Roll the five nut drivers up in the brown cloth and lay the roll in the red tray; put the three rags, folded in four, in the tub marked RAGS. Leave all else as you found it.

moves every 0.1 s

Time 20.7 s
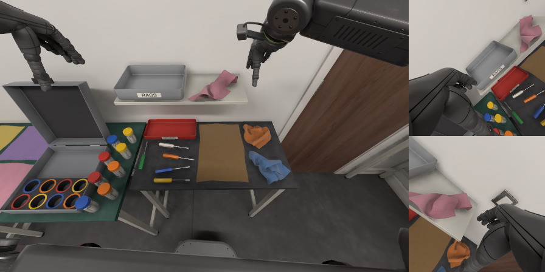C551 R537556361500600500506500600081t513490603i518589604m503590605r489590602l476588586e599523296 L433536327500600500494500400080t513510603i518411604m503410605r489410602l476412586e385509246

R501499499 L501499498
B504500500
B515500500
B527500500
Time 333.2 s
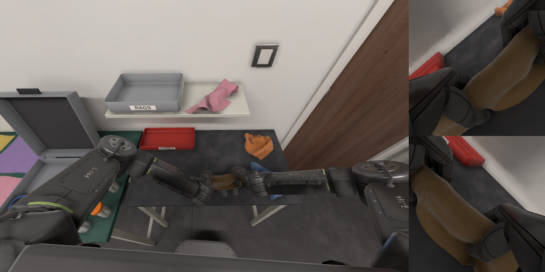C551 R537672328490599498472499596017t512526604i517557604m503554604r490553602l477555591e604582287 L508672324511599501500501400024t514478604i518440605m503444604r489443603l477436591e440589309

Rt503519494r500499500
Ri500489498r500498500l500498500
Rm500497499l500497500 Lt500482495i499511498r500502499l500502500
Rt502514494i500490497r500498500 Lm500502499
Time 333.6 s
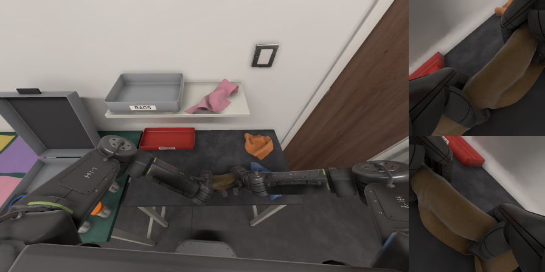C551 R537672328490599498472499596009t513531603i518554605m503552604r490551602l477554592e604582287 L508672324511599501500501400022t514478604i518441604m503444604r489444603l476436591e440589309

Rm500497499
Rl500498500
hold
Ri499491498
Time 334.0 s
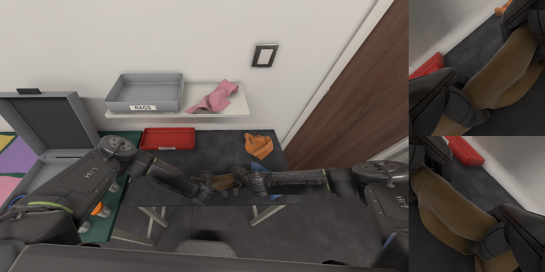C551 R537672328490599498472499596008t513531602i518554604m503550603r490550602l477553592e604582287 L508672324511599501500501400022t514478604i517441604m503444604r489444602l476436591e440589309

Rr500499500
Rl500498500
Rt502515495
Ri500490498
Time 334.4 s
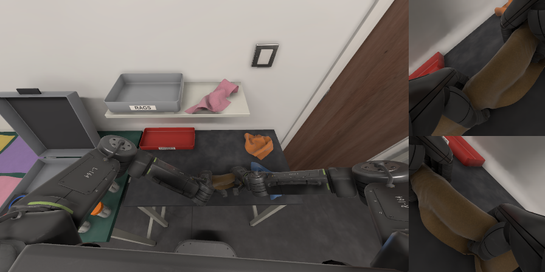C551 R537672328490599498472499596008t513531603i517554605m503550603r490549602l477553592e604582287 L508672324511599501500501400022t514478604i517441604m503444604r489444602l476436591e440589309

R499497499i500490497l500498500 L499498499
R499495499t502516494i500489497m500498500r500499500l500497500 L499496499
R500493500 L500494500
R500492501 L500492500
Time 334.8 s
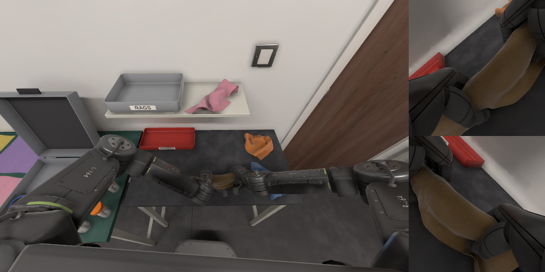C551 R537671328490599498472499596008t513531603i518554605m503549604r490549602l477552592e605582287 L508671324511599501500501400022t514478604i517442604m503444604r489444602l476436591e439588310

R500491501e500493504 L500491501
R499490501501500500500t502517493m501498499l500497499 L499490501501500500500
R499489502r500499500 L499489502
R499488502502500500500 L499489502502500501500
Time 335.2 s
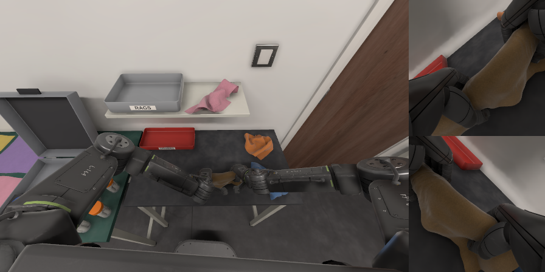C551 R537668329490599499472499596007t513531603i518554605m504549603r490548602l477551592e605580288 L508668325511599502500502400022t514478604i517442604m503444604r489444602l476436591e438587310

R499487503 L499487503
R498486504502501500500 L499486504502500501500
R498485505502501500500 L498485505502500500500e498490505
R498485505503500500500 L498485505502500500500
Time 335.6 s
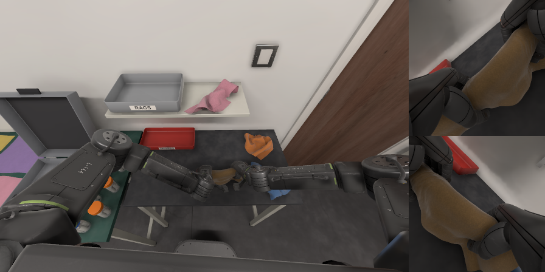C551 R536663331490599501473496596007t513531603i518554605m504549603r490548602l477552592e606577288 L507663327510599504500504400022t514478604i517442604m503444604r489444602l476436591e438584311

R498488503 L498489503
hold
hold
hold
R498495503501502500500 L498495504501501500500
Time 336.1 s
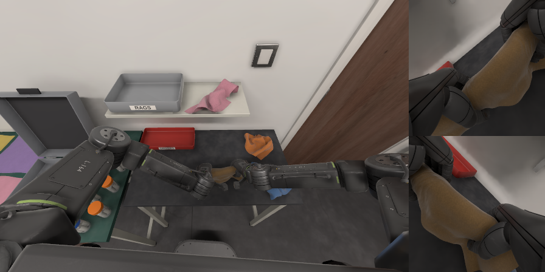C551 R536661332490599502472495596007t513531603i518554605m504549603r490548602l477552592e607576288 L507661328510599505500505400022t514478604i517442604m503444604r489444602l476436591e437582312

R496491506502503501500 L496492509502502501500
R494489509503503501500 L494489512503503501500
R494488509504503500500 L493488512504504500500
R494488509504504500500e495498506 L494488512504504500500
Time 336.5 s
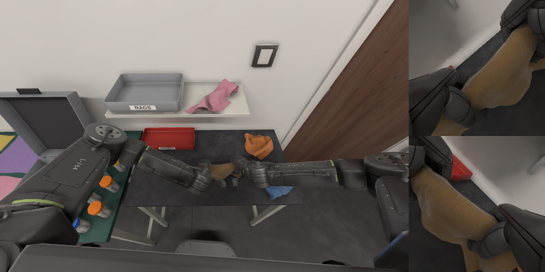C551 R535658334489599505475492597007t513531603i518554605m504549603r490548602l477552592e606576289 L506658331509599507497508400022t514478604i517442604m503444604r489444602l476436591e435580313

R494488508504504500500e495497506 L494488512504503500500
R494488509504504501500 L494488512504503501500
R494488508504503500500 L494489511503503501500
R496492505 L496492508
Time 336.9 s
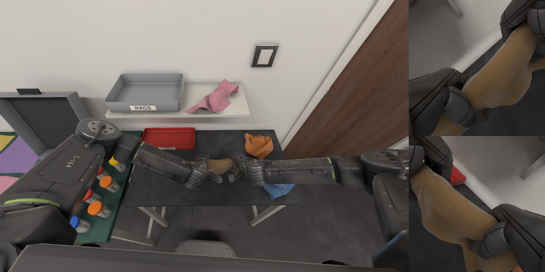C551 R533654338489599511480487597007t513531603i518554605m504549603r490548602l477551592e605576291 L504654337509599512492513401022t514478604i517442604m503444604r489444602l476436591e432576314

R497495502 L498495504501501500500
L499498500
hold
hold
R500499499
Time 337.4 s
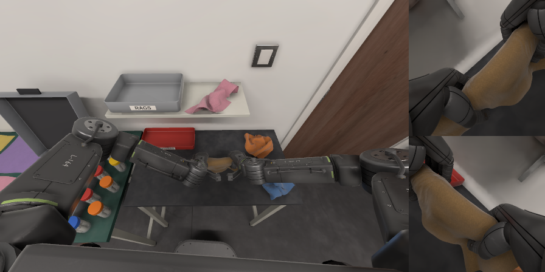C551 R532653339489599512481486597007t513531603i518554605m504549603r490548602l477551592e604576291 L503653338510599513491514401022t514478604i517442604m503445604r489444602l476436591e431576314

hold
B500500501
B501501503
B501502506
B502502508
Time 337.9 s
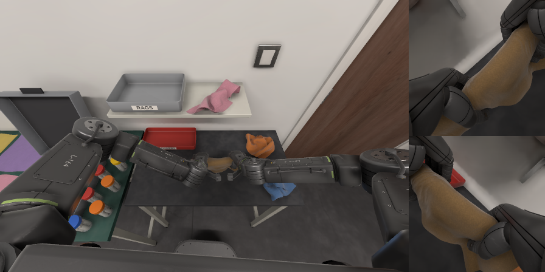C551 R532653339489599512481486597007t513531603i518554605m504549603r490548602l477551592e604576291 L503653338509599513491514401022t514478604i517442604m503445604r489444602l476436591e431576314

B503503510
B503503512
B503504514
B503504515
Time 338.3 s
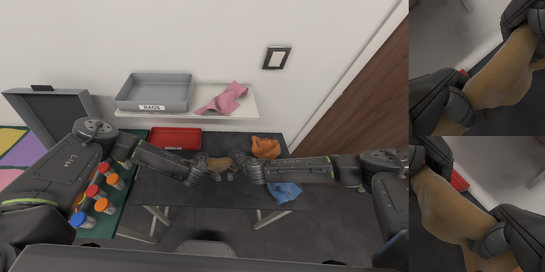C551 R532653339489599512481486597007t513531603i518554605m504549603r490548602l477551592e605576290 L503653338509599513491514401022t514478604i517442604m503445604r489444602l476436591e432576314

B503504515
B504504516
B504505517
B504505517
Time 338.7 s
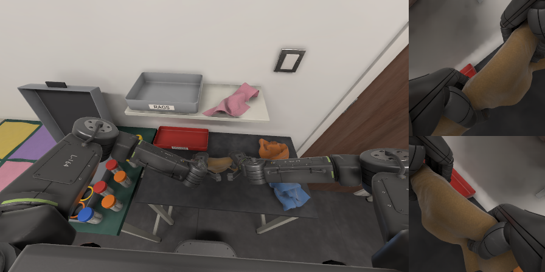C551 R532653339489599512481486597007t513531603i518554605m504549603r490548602l477551592e605576290 L503653338509599513491514401022t514478604i517442604m503445604r489444602l476436591e432576314

B503504516
B503504515
B503504514
B503504513
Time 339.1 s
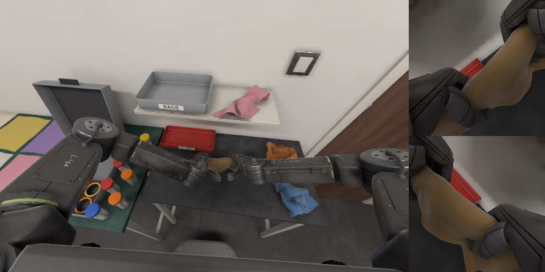C551 R532653339489599512481486597007t513531603i518554605m504549603r490548602l477551592e605576290 L503653338509599513491514401022t514478604i517442604m503444604r489444602l476436591e432576314

B503503512
B503503510
B502502507
B501501505
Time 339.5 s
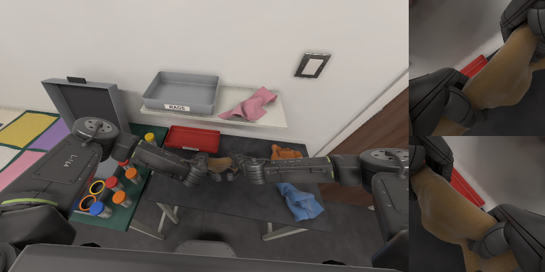C551 R533653339489599512481486597007t513531603i518554605m504549603r490548602l477551592e605576290 L503653338510599513491514401022t514478604i517442604m503444604r489444602l476436591e432576313

hold
B500501502
B501502505
B502502509
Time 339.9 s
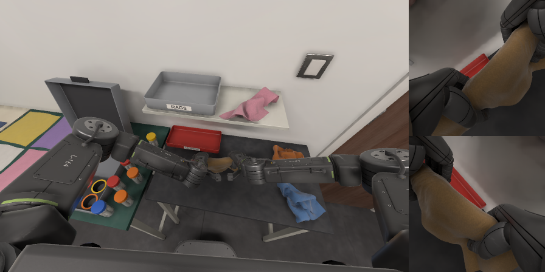C551 R532653339489599512481486597007t513531603i518554605m504549603r490548602l477551592e604576291 L503653338509599513491514401022t514478604i517442604m503444604r489444602l476436591e431576314

B503503512
B503504513
B503503511
B502502507
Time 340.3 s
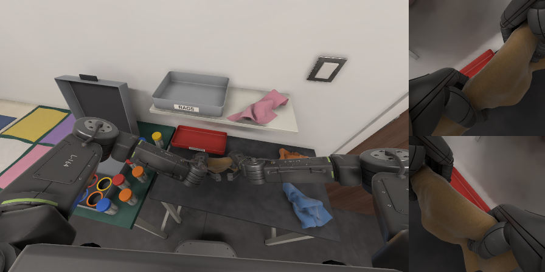C551 R533653339489599512481486597007t513531603i518554605m504549603r490548602l477551592e605576291 L503653338510599513491514401022t514478604i517442604m503444604r489444602l476436591e432576313

hold
hold
hold
hold
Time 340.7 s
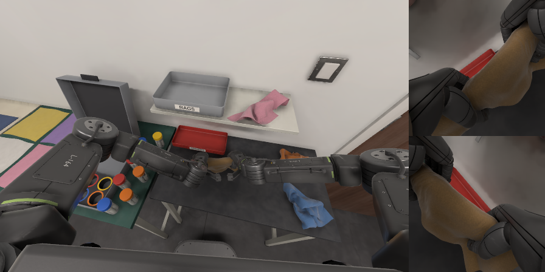C551 R532653339489599512481486597007t513531603i518554605m504549603r490548602l477551592e604576291 L503653338509599513491514401022t514478604i517442604m503444604r489444602l476436591e431576314

hold
hold
R493499507502502500500 L493499509502502500500
R486499516505504500500 L486499519504503500500
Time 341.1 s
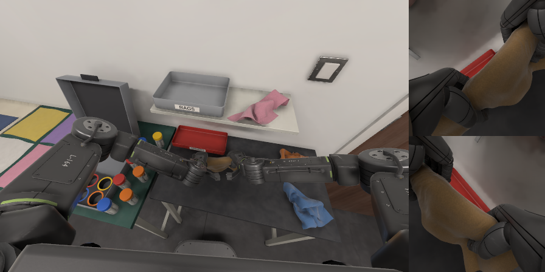C551 R531653341489599513482485597007t513531603i518554605m504549603r490548602l477551592e604576291 L502653340510599514490515402022t514478604i517442604m503444604r489444602l476436591e430575314

R481500522506505500500 L481500527506504500500
R480500523507505500500 L481500529507505500500e487493498
R481500523507505500500 L482500529507505500500e488494498
R483499523507505500500 L483499528507505500500e490495498
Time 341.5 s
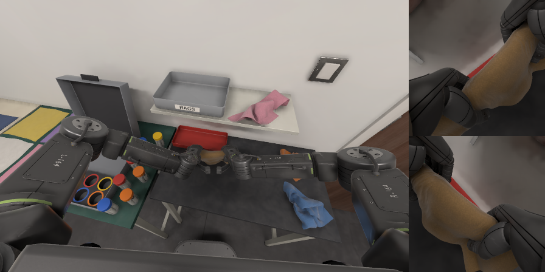C551 R526654349490597520487478597007t513531603i518553605m504549603r490548602l477551592e597580295 L497654349510597520485522404022t514478604i517442604m503445604r489444602l476436591e426573313

R484500522507505500500 L484500526506505500500e491497498
R485500522507505500500 L486500526506505500500e493498498
R486500522507505500500 L487500526506505500500e495500498
R487500522507505500500 L488500526507504500500e496501498
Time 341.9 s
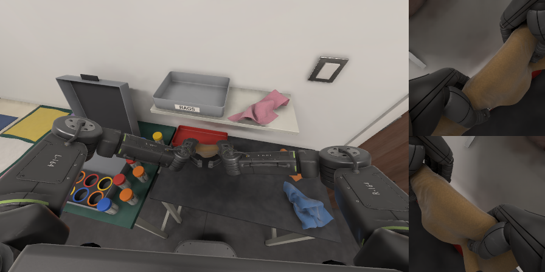C551 R520654358492595530494470595007t513531603i518553605m504549603r490548602l477551592e588584298 L491654361512595528478530407022t514478604i517442604m503445604r489444602l476436591e423573312

R488500521506504500500 L489500526506504500500e499502499
R490500521505504500500 L490500525505504500500e499502499
R491499521504504500500 L492500525504504500500e502502500
R491500521503503499500 L492501525503503500500e504503501
